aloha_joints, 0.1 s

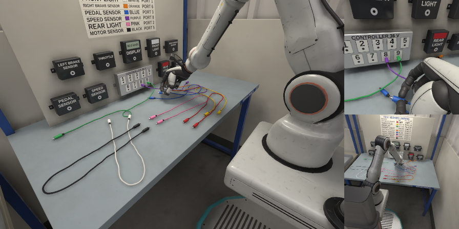R joints 21 27 116 110 20 -91, 699 -114 38, 28 43 -86, 84 -55 0, 0, tips 24 52 155, 28 78 157, 9 65 87, -15 62 78, -32 60 71. Torso joints 488. Base. Camera 85 503 422, 57 -64 -52, -76 -65 -2
[0.358, 0.470, 2.022, 1.918, 0.346, -1.596, 0.00, 0.024, 0.052, 0.155, 0.028, 0.078, 0.157, 0.009, 0.065, 0.087, -0.015, 0.062, 0.078, -0.032, 0.060, 0.071, 0.488, 0.000, 0.000, 0.000]

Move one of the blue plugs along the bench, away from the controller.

[0.360, 0.463, 2.021, 1.880, 0.345, -1.560, 0.00, 0.026, 0.066, 0.148, 0.029, 0.065, 0.150, 0.009, 0.065, 0.088, -0.015, 0.062, 0.077, -0.031, 0.060, 0.072, 0.488, 0.000, 0.000, 0.000]
